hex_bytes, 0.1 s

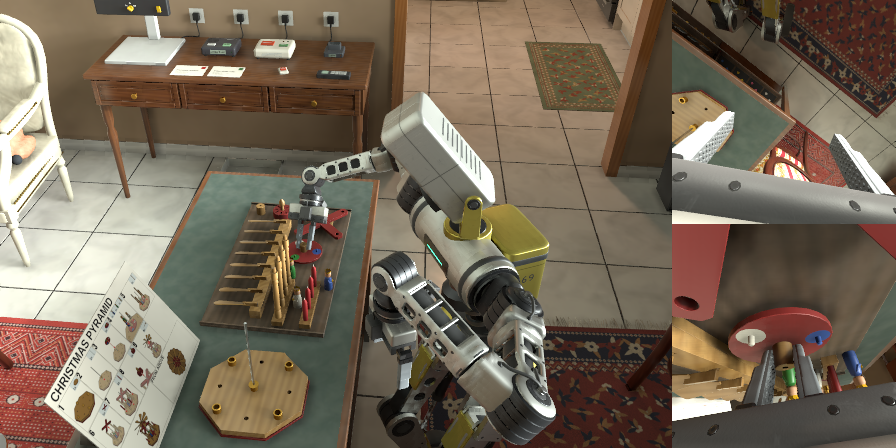R -118 1253 1567, -15 76 -63, 97 0 -24, 21. L 85 946 843, 0 100 0, 32 0 -95, 110. Base. Camera 2097, -1 60 80, 100 2 0

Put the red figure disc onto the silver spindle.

795800781800800800FFF800800800800800800000800800800
